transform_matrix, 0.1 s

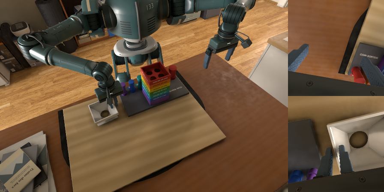R 424 -195 63, 0 0 -100, 26 -97 0, 14. L 404 299 196, 1 1 -100, 20 -98 0, 109. Base. Camera 913 -119 683, -63 9 -77, 21 98 -5
right matrix: 0.965 0.262 0.000 0.424 0.262 -0.965 0.004 -0.195 0.001 -0.004 -1.000 0.063; gripper: 0.014
left matrix: 0.981 0.195 0.006 0.404 0.195 -0.981 0.005 0.299 0.006 -0.004 -1.000 0.196; gripper: 0.109
base: 0.000 0.000 0.000

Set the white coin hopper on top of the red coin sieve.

right gripper: 0.000
left matrix: 0.981 0.195 0.005 0.404 0.195 -0.981 0.004 0.299 0.006 -0.003 -1.000 0.196
